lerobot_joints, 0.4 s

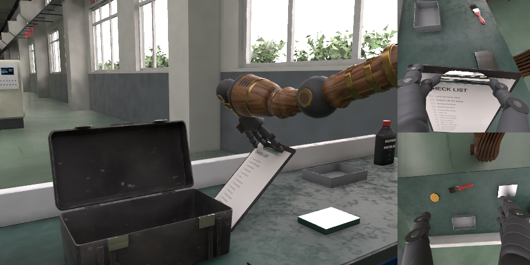R joints -3 147 115 -37 66 105, 435 -370 500, 0 0 -100, 0 100 0, 126, tips 0 -75 145, 23 74 147, 0 74 147, -23 74 147. L joints 63 2 33 40 -105 -9, 708 117 236, -16 -62 -77, -97 25 0, 93, tips 0 59 145, 23 -82 144, 0 -51 146, -23 -81 144. Torso joints 838. Camera -181 930 469, 85 -51 -16, -52 -86 -1
{"right_j1.pos": -3.1, "right_j2.pos": 146.7, "right_j3.pos": 114.9, "right_j4.pos": -36.8, "right_j5.pos": 66.3, "right_j6.pos": 104.7, "right_grip.pos": 100, "right_thumb_x.pos": 0.0, "right_thumb_y.pos": -75.3, "right_thumb_z.pos": 145.1, "right_index_x.pos": 23.0, "right_index_y.pos": 73.6, "right_index_z.pos": 146.7, "right_middle_x.pos": 0.0, "right_middle_y.pos": 73.6, "right_middle_z.pos": 146.7, "right_ring_x.pos": -23.0, "right_ring_y.pos": 73.6, "right_ring_z.pos": 146.7, "left_j1.pos": 62.8, "left_j2.pos": 2.1, "left_j3.pos": 32.8, "left_j4.pos": 40.4, "left_j5.pos": -104.8, "left_j6.pos": -9.2, "left_grip.pos": 74, "left_thumb_x.pos": 0.0, "left_thumb_y.pos": 59.1, "left_thumb_z.pos": 145.4, "left_index_x.pos": 23.0, "left_index_y.pos": -81.8, "left_index_z.pos": 143.7, "left_middle_x.pos": 0.0, "left_middle_y.pos": -51.5, "left_middle_z.pos": 146.2, "left_ring_x.pos": -23.0, "left_ring_y.pos": -81.0, "left_ring_z.pos": 144.3, "t1.pos": 837.6}

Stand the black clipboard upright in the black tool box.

{"right_j1.pos": -3.0, "right_j2.pos": 146.6, "right_j3.pos": 115.0, "right_j4.pos": -36.9, "right_j5.pos": 66.4, "right_j6.pos": 104.8, "right_grip.pos": 100, "right_thumb_x.pos": 0.0, "right_thumb_y.pos": -75.3, "right_thumb_z.pos": 145.1, "right_index_x.pos": 23.0, "right_index_y.pos": 73.6, "right_index_z.pos": 146.8, "right_middle_x.pos": 0.0, "right_middle_y.pos": 73.6, "right_middle_z.pos": 146.8, "right_ring_x.pos": -23.0, "right_ring_y.pos": 73.6, "right_ring_z.pos": 146.8, "left_j1.pos": 60.4, "left_j2.pos": 8.0, "left_j3.pos": 38.9, "left_j4.pos": 56.5, "left_j5.pos": -102.8, "left_j6.pos": 1.6, "left_grip.pos": 62, "left_thumb_x.pos": 0.0, "left_thumb_y.pos": 21.8, "left_thumb_z.pos": 142.6, "left_index_x.pos": 23.0, "left_index_y.pos": -81.5, "left_index_z.pos": 143.9, "left_middle_x.pos": 0.0, "left_middle_y.pos": 4.4, "left_middle_z.pos": 131.2, "left_ring_x.pos": -23.0, "left_ring_y.pos": -80.9, "left_ring_z.pos": 144.3, "t1.pos": 837.6}
